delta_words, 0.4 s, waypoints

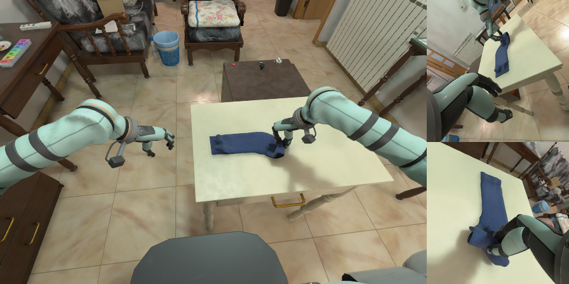R 237 504 334, 21 96 -19, -72 28 64, 5, tips 13 25 106, 19 43 106, 3 43 106. L -150 458 275, 0 100 0, -84 0 -54, 40, tips 12 -13 105, 18 -66 106, 3 -66 105. Base. Head -6 49. Camera 1355, 1 83 55, 100 -1 0

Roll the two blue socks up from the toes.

R left 39 down 11 away 22 tipnear 12 ccw 16 tipright 20 close 5t505539480i496476487m501486492 L left 1 tipaway 0 close 1t500500500i500500500m500500500 B500500500
